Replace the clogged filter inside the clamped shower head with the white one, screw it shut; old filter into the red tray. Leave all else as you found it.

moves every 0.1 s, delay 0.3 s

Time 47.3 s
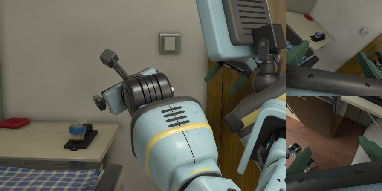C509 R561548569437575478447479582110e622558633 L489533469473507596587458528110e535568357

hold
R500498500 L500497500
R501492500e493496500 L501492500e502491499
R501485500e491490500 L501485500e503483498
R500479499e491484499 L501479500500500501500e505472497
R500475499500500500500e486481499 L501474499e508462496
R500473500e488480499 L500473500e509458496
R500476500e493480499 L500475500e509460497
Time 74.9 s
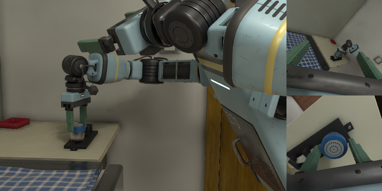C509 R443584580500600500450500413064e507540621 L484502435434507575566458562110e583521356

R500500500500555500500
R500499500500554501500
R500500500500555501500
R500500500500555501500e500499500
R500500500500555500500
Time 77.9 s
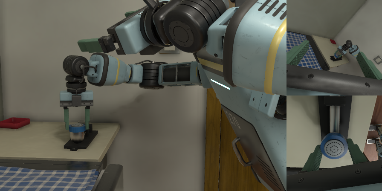C509 R443584580499600500596501527056e507544620 L484502435434507575566458562110e583521356

R500495500501448498500
R500495500502448499500
R500497500502448499500
R500500500500454499500
R500500500500465499500
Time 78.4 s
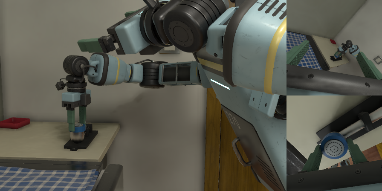C509 R443583580499600499530502595056e508543620 L484502435434507575566458562110e583521356

R500500500500480500500e500496501
R500500500500493500500
hold
hold
R500495500
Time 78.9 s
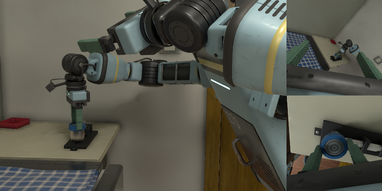C509 R443582580500600500460500592056e507541620 L484502435434507575566458562110e583521356

R500488500
R499478499
R495474498500501500500
R479481492500506500500
R463494487500511500500
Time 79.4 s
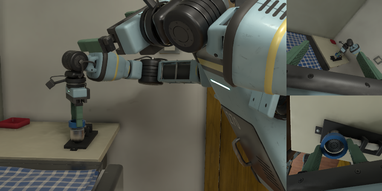C509 R443579580500600500459500591056e507540620 L484502435434507575566458562110e583521356

R454503483501513500500
R453509483501514501500
R459520486501515501500
R468532490501516501500
R481541494501515501500
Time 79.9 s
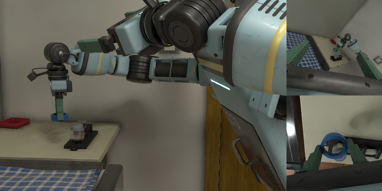C509 R424574573501600500477500597056e493536601 L484502435434507574566458563110e584521356

R492543498501513502500
R498537501500510501500
R500526501500507501500
R500518500
R500512500
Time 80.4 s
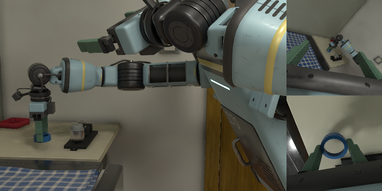C509 R414593570500600501502499600056e489542589 L484502435434507575566458562110e583521356

R500507500
hold
hold
R501506500501500499513
hold
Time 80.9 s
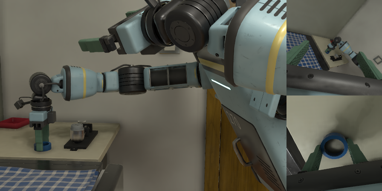C509 R414597570499600500505500600056e489545589 L484502435434507575566458562110e583521356

hold
hold
R499501499
R499497499
R499491499
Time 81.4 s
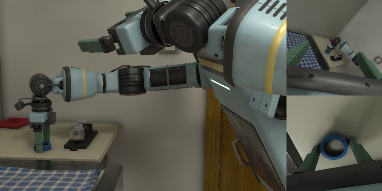C509 R415598570499600500505500600069e489545589 L484502435434507575566458562110e583521356

R499480500
R501470501500500500489
R505462502500501502500
R510459503500501505500
R517469506500501507500
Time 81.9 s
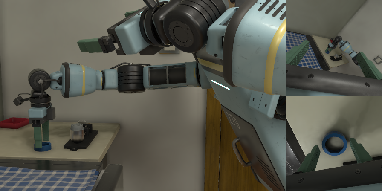C509 R415590570500600501505499600062e489541590 L484502435434507575566458562110e584521356

R523484509501502509500
R525491510501502510500
R529494511501502512500
R534497512501502513500
R533498511500502512500
